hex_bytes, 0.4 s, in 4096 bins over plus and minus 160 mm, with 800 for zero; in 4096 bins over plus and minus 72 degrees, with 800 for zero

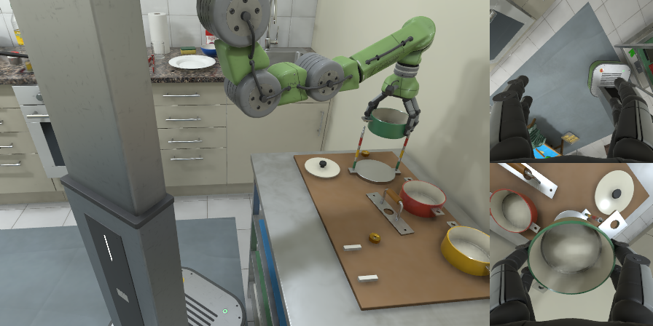R 451 426 879, 0 100 2, -73 -1 68, 104, tips 19 -60 148, 18 60 148, -18 60 148, -18 -60 148. L -450 433 1237, 0 100 0, 83 0 -55, 126, tips 18 74 147, 18 -74 147, -18 -74 147, -18 74 147. Base. Camera 629, 2 56 83, 100 -3 0

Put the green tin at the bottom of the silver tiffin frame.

7FF7F68828008008004B2800800800800800800800800800800800800800800800800800800000800800800800800800800800800800800800800800800
